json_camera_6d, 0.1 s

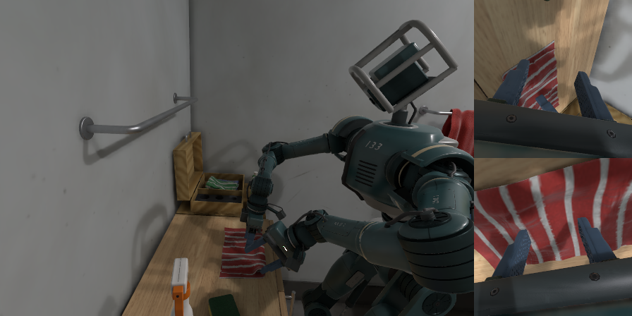R 38 286 939, -20 93 30, -2 30 -95, 61. L 56 276 747, -69 55 47, -61 -79 4, 58. Base. Camera 585, 3 -95 -30
{"right": {"position": [0.038, 0.286, 0.939], "rotation": [0.979, 0.198, 0.042, -0.020, 0.297, -0.955], "gripper": 0.061}, "left": {"position": [0.056, 0.276, 0.747], "rotation": [-0.401, 0.257, -0.880, -0.606, -0.794, 0.044], "gripper": 0.058}, "base": [0.000, 0.000, 0.000]}

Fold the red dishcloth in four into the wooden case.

{"right": {"position": [0.037, 0.289, 0.940], "rotation": [0.979, 0.199, 0.042, -0.020, 0.297, -0.955], "gripper": 0.061}, "left": {"position": [0.056, 0.276, 0.747], "rotation": [-0.401, 0.257, -0.880, -0.606, -0.794, 0.044], "gripper": 0.058}, "base": [0.000, 0.000, 0.000]}
